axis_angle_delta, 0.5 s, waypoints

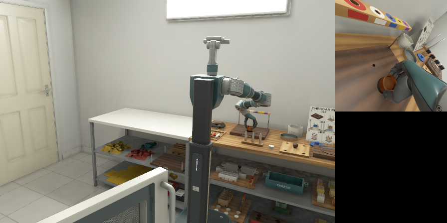R 621 -171 868, 0 0 -100, 51 -86 0, 45, tips 15 16 124, 21 75 125, 4 76 125, -12 69 122, -28 71 109. Base. Camera -1619 -612 1523, 84 48 -23, 50 -87 1

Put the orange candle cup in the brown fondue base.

position: 0.0 0.0 -0.8; rotation: 0.16 0.08 0.98 0.6; gripper: 3.0; thumb: 0.1 1.6 -0.3; index: -0.1 -1.0 -0.2; middle: 0.0 -0.7 -0.2; ring: 0.0 0.0 0.0; little: 0.0 0.0 0.0
base: 0.1 0.0 0.0
